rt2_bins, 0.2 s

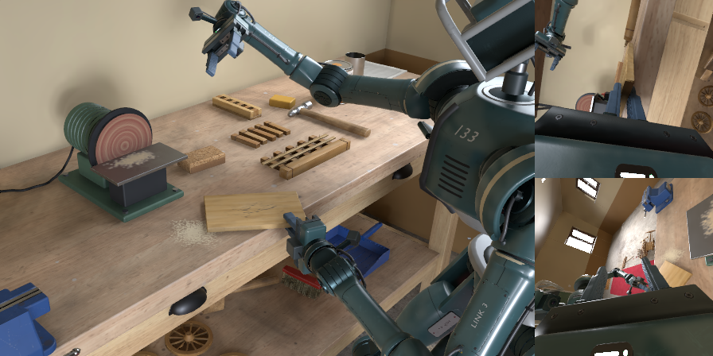R 548 -308 309, 8 97 -24, 67 -23 -71, 60. L 397 -125 8, 37 -93 0, -1 0 -100, 12. Camera 511 986 711, -5 -88 -47, -100 4 3

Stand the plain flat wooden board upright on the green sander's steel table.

0 128 128 128 128 128 128 115 128 128 137 128 127 128 255
